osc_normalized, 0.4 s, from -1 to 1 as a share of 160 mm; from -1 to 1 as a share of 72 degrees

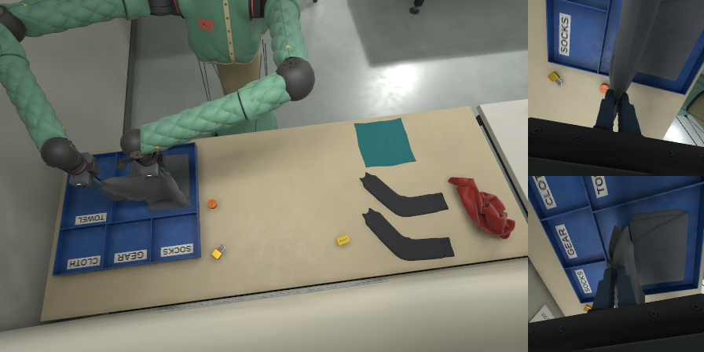R 854 -353 309, 7 2 -100, -98 -20 -7, 7. L 809 -132 309, 7 1 -100, -98 -20 -7, 8. Base. Camera 1161 293 1237, -37 -5 -93, -8 100 -2

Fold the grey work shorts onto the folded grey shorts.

[0.010, 0.004, -0.069, 0.011, -0.054, -0.002, 0.93, 0.009, 0.000, -0.068, 0.011, -0.057, -0.001, 0.89, 0.000, 0.000, 0.000]
